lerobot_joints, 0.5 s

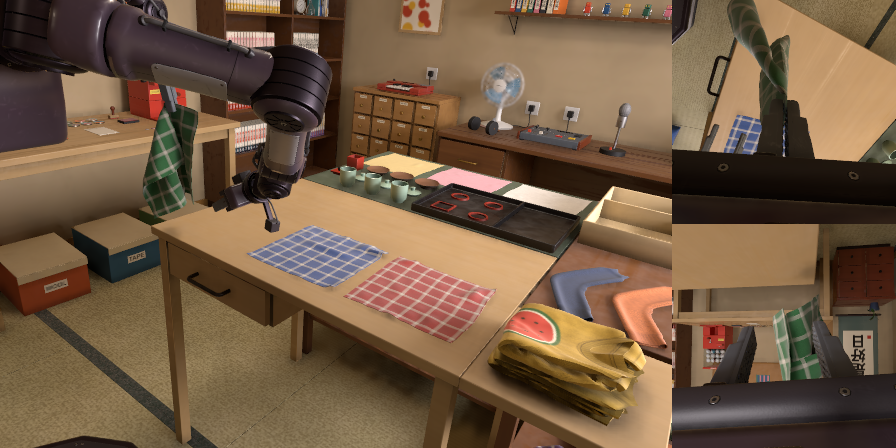R joints 74 55 -113 97 -9 25 49, 482 -78 916, 14 84 -52, -99 11 -8, 50. L joints 136 26 -129 114 -58 18 -78, 484 114 1110, 22 0 -97, 92 32 21, 2. Torso joints 799. Base. Camera -244 -889 1332, 76 52 -39, 59 -81 6
{"right_j1.pos": 74.1, "right_j2.pos": 54.9, "right_j3.pos": -113.2, "right_j4.pos": 97.1, "right_j5.pos": -9.0, "right_j6.pos": 25.1, "right_j7.pos": 49.2, "right_grip.pos": 46, "left_j1.pos": 136.4, "left_j2.pos": 26.2, "left_j3.pos": -128.6, "left_j4.pos": 114.1, "left_j5.pos": -57.9, "left_j6.pos": 18.3, "left_j7.pos": -78.2, "left_grip.pos": 2, "t1.pos": 799.2, "forward.pos": 0.0, "left.pos": 0.0, "turn_left.pos": 0.0}

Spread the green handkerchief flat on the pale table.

{"right_j1.pos": 70.2, "right_j2.pos": 52.9, "right_j3.pos": -112.1, "right_j4.pos": 94.1, "right_j5.pos": -5.0, "right_j6.pos": 27.8, "right_j7.pos": 49.5, "right_grip.pos": 46, "left_j1.pos": 136.1, "left_j2.pos": 27.2, "left_j3.pos": -128.0, "left_j4.pos": 113.8, "left_j5.pos": -59.2, "left_j6.pos": 19.3, "left_j7.pos": -97.2, "left_grip.pos": 0, "t1.pos": 799.7, "forward.pos": 0.1, "left.pos": -0.1, "turn_left.pos": 0.0}
